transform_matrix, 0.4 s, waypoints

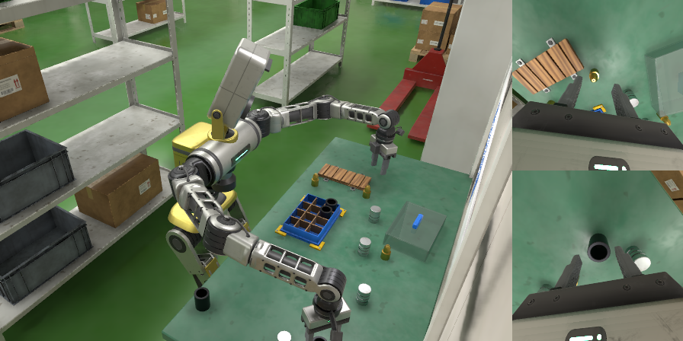R 582 -363 82, -1 0 -100, -65 -76 0, 62. L 489 399 142, 0 0 -100, 76 -65 0, 55. Base. Camera 758 -1018 1059, -41 71 -57, 86 51 1
right matrix: 0.761 -0.649 -0.006 0.582 -0.649 -0.761 -0.001 -0.363 -0.004 0.004 -1.000 0.082; gripper: 0.062
left matrix: 0.651 0.759 0.003 0.489 0.759 -0.651 -0.001 0.399 0.001 0.003 -1.000 0.142; gripper: 0.055
base: 0.000 0.000 0.000

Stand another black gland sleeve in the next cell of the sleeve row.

right matrix: 0.761 -0.648 -0.004 0.581 -0.648 -0.761 -0.001 -0.363 -0.002 0.003 -1.000 0.075
left matrix: 0.650 0.760 0.005 0.489 0.760 -0.650 0.001 0.399 0.003 0.003 -1.000 0.142
